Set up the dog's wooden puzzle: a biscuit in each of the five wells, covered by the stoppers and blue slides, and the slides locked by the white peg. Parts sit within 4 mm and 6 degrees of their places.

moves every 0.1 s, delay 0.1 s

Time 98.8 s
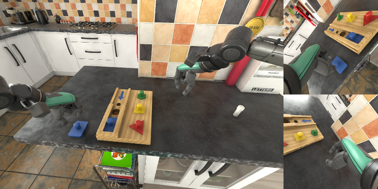C540 R539567344500600500460500592015t515526624i515568625m506543574r490540566l479539560e617527271 L438585320500600500458500409017t515476624i515431625m507457574r490459566l479461559e373540233

L500516499t500497499i500504499m500500499
L500513499t500499500i500502500m499500500
L500507500t500497499i500504499
Lt501492499i501508499m500500498r500500498l500500498
Lt500500501i500501500m500499500r500501500l499500500
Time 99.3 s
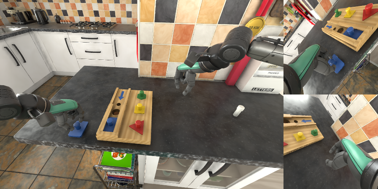C540 R539567344500600500460500592015t515526624i515568625m506543574r490540566l479539560e617527271 L438592320500600500458500409012t515473624i516434625m506457574r490459566l479461559e373541233

Lt500496499i500504499m500500499r500500499l500500499
Lt501492498i501508498m500500497r500500497l500499498
L500498500t501487496i501513496l501499497
L500492500m500500497
L501483502m500500497r500500497l501499498
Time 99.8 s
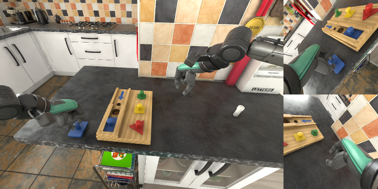C540 R539567344500600500460500592015t515526624i515568625m506543574r490540566l479539560e617527271 L438591320501600500458500409006t516469623i516439624m506457570r490459562l479460556e373541233

L505473509m500500497l500500498
L511467518i502511497m500500497r500500497l500500498
L518471530m500500497r500500497l500500498e511507540
L524479540
L528488547t501488497m500500497r499499498l500499498
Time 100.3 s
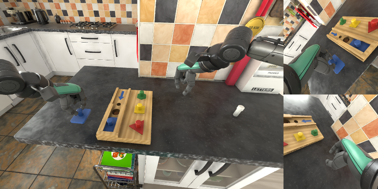C540 R539567344500600500460500592015t515526624i515568625m506543574r490540566l479539560e617527271 L444577331500600500458500409006t515469623i516439625m506457566r491459558l479460553e377543247

L529494548
L529498548
L528498547i502512496m500499499r500499499l500499499
L528498548
L528499548
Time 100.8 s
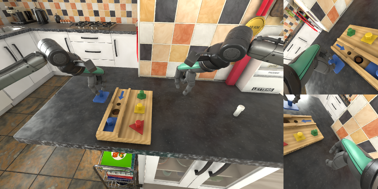C540 R539567344500600500460500592015t515526624i515568625m506543574r490540566l479539560e617527271 L459575355500600499458499409006t516469623i516439625m506456563r490458556l478458551e393547272

L528499548e540494535
L528499548
L528499548
L527501545
L522505538
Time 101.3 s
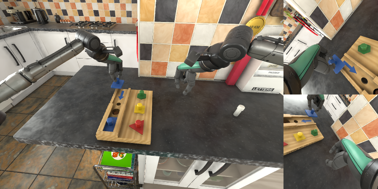C540 R539566344500600500460500592015t515526624i515568625m506543574r490540566l479539560e617527271 L473574379500600499458499409006t515469624i516439625m506456563r490458556l478458551e417543288

L516508529
L508511516
L502511506
L498508501
L498504500
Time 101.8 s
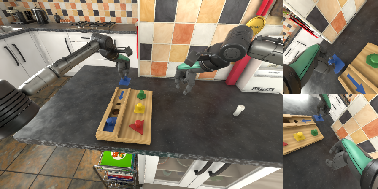C540 R539566344500600500460500592015t515526624i515568625m506543574r490540566l479539560e617527271 L478578387500600500458500409006t515469624i516439625m506456563r490458556l478458551e427543292

hold
hold
hold
hold
L500504499501498500500
L501508497502497500500
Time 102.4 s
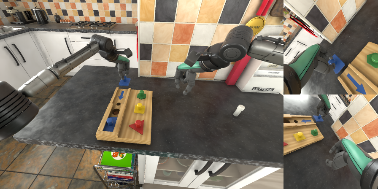C540 R539567344500600500460500592015t515526624i515568625m506543574r490540566l479539560e617527271 L477579387500600500459500409006t515469624i516439625m506456563r490458556l478458551e426544292

L501508492502498500500
L500503487
L498501483
L498500481
L498500478e479502491
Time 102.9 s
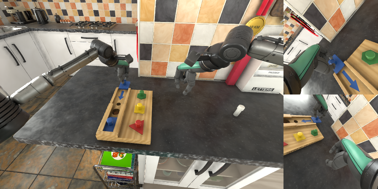C540 R539566344500600500460500592015t515526624i515568625m506543574r490540566l479539560e617527271 L477582381500600502461502408006t515469624i516439625m506456563r490458556l478458551e419547289

L498501475e478502490
L498501477e481502491
L498501482t501491498i501509497r500499500
L499500491t500497499i500503499
L500499497t500501500i500499500r500501500
